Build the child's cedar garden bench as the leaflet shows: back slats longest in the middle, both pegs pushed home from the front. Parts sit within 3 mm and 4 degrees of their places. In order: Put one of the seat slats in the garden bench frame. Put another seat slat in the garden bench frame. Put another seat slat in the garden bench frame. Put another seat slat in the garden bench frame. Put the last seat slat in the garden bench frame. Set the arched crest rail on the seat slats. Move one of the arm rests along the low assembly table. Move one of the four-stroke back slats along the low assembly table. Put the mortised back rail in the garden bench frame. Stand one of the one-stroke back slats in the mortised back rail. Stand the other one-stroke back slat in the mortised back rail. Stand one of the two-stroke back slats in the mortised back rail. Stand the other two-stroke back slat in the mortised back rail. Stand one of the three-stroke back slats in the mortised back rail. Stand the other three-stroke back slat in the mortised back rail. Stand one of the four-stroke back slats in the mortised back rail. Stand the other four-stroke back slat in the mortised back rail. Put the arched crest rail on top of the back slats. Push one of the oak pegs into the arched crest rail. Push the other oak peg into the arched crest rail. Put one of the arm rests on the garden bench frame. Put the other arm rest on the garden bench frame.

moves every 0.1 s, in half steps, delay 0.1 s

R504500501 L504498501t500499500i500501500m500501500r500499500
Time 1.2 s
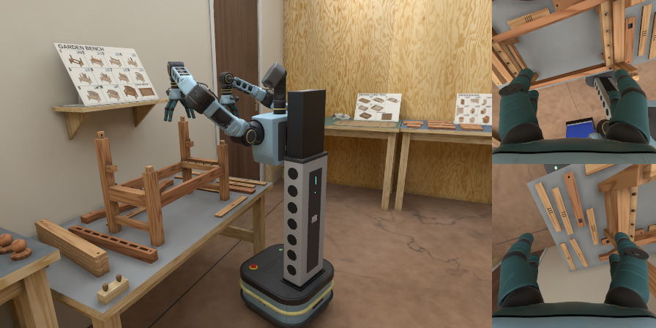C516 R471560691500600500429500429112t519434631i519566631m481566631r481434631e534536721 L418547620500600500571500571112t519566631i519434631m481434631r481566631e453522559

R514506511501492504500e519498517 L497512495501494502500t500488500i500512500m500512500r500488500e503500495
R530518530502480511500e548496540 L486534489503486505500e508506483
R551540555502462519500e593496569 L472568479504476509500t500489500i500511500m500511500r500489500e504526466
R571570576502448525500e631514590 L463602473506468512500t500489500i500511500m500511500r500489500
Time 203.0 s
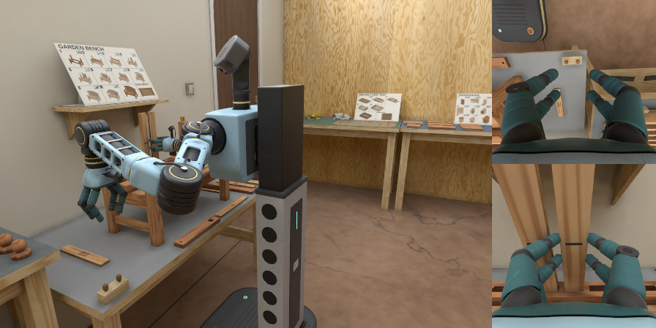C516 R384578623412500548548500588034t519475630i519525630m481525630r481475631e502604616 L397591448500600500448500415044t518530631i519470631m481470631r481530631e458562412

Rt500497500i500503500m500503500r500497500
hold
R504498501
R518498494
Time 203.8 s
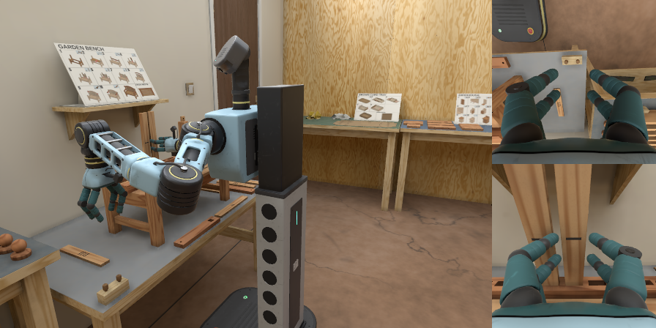C516 R388579621412501547547500588041t519471631i519529631m481529631r481471631e506605616 L397591448500600500448500415044t518530631i519470631m481470631r481530631e458562412

R610492548476520472500e550484534
R614490594466526459500r500499500e539472546
R611490624458528449500e524460555
R614490635457526445500e523452559
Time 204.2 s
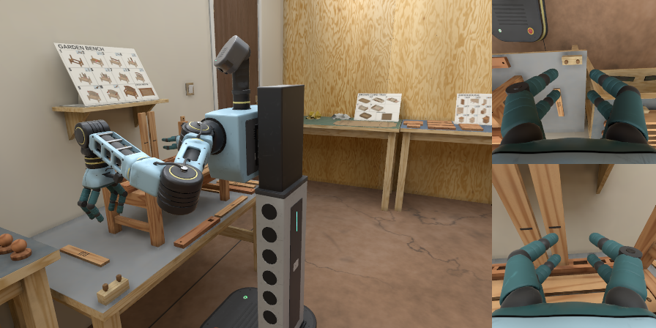C516 R404578626417515553554503584043t519470631i519529631m481529631r481471631e514604620 L397591448500600500448500415044t518530631i519470631m481470631r481530631e458562412

R623488633458520443500e529446560
R630488622461514446500e539446554
R635486607465508449500e546448548
R627488589469502456500
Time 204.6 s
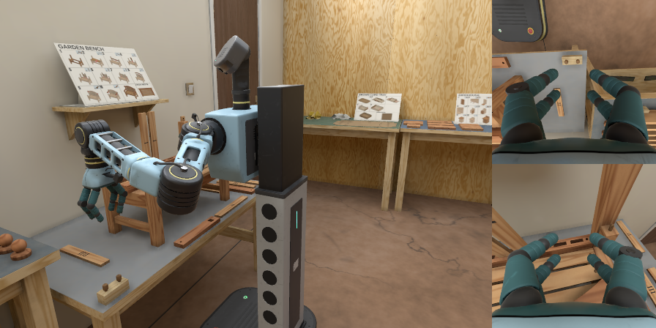C516 R422578646432549555564504577043t519470631i519529631m481529631r481470631e520596629 L397591448500600500448500415044t518530631i519470631m481470631r481530631e458562412

R613490571474500463500
R583492548480498473500
R549494528
hold
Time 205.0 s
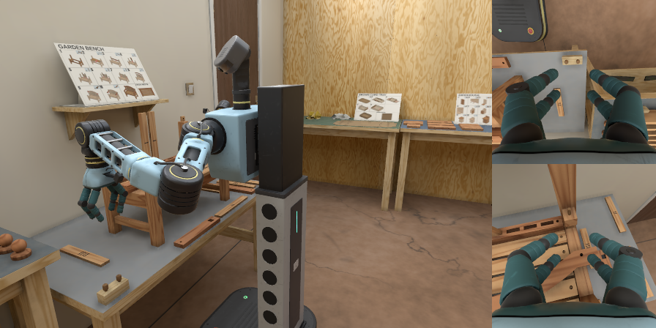C516 R440577658444569546565502576043t519470631i519529631m481529631r481470631e527591633 L397591448500600500448500415044t518530631i519470631m481470631r481530631e458562412

hold
hold
R504500501
hold
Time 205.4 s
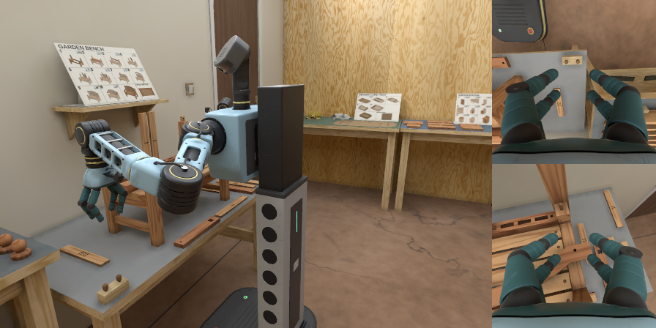C516 R442577659447572544565501576043t519470631i519529631m481529631r481470631e527590634 L397591448500600500448500415044t518530631i519470631m481470631r481530631e458562412

hold
hold
B501497501
B503490503
B507481506
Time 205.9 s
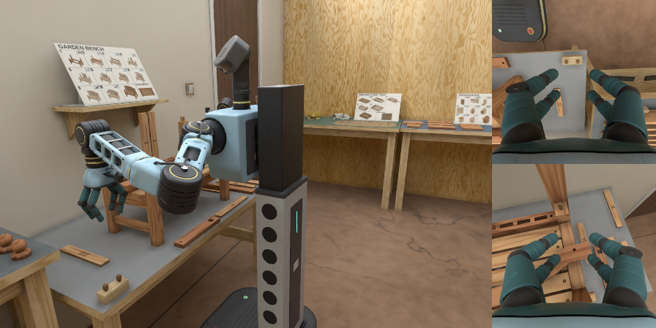C516 R442577660447573544565501576043t519470631i519529631m481529631r481470631e527590634 L397591448500600500448500415044t518530631i519470631m481470631r481530631e459562412

B510471509
B514463511
B516455513
B519448516
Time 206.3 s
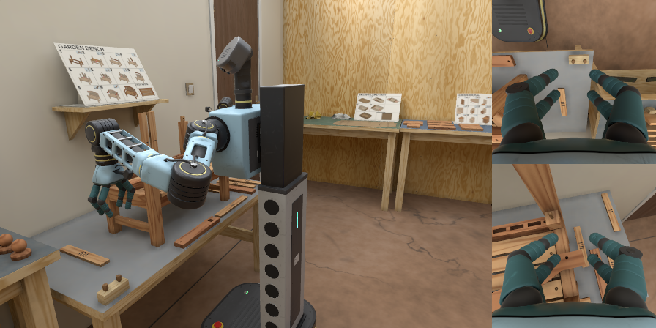C516 R442577669446572543563501578043t519470631i519529631m481529631r481470631e527590646 L401591457500600500450500413044t518530631i519470631m481470631r481530631e463562422

B521442518
B523437519
B524434520
B525431521
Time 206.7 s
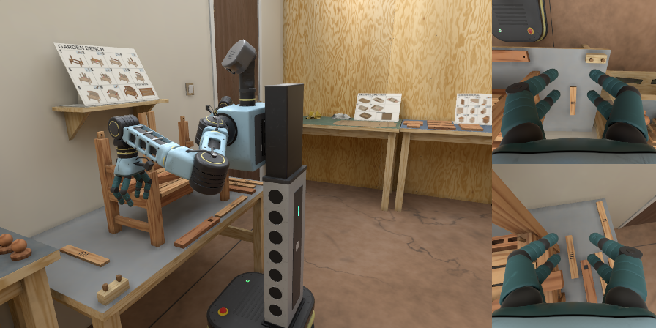C516 R439577690444572540559501581043t519470631i519529631m481529631r481470631e525590671 L409591476500600500454500411044t518530631i519470631m481470631r481530631e473562444

B525431521
B525431521
B525434520
B524437519
